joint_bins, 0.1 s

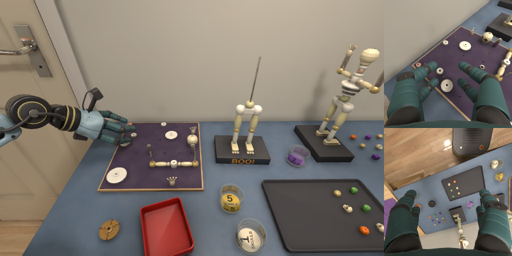R joints 162 45 -125 85 -45 115 125, 381 -280 298, 0 0 -100, 0 100 0, 112, tips 19 -66 131, 19 66 131, -19 66 131, -19 -66 131. L joints 113 106 -104 121 -77 49 -108, 475 367 64, 68 -39 -62, -50 -87 0, 37, tips 19 26 131, 19 -27 131, -19 -26 131, -19 27 131. Torso joints 448. Base. Head 20 37. Camera 133 30 403, 75 27 -61, 34 -94 0

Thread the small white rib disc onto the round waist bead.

128 128 128 128 128 128 128 255 128 128 128 128 128 128 128 128 128 128 128 128 128 128 128 128 128 128 128 85 128 128 128 128 128 128 128 128 128 128 128 128 128 128 128 128 128 128
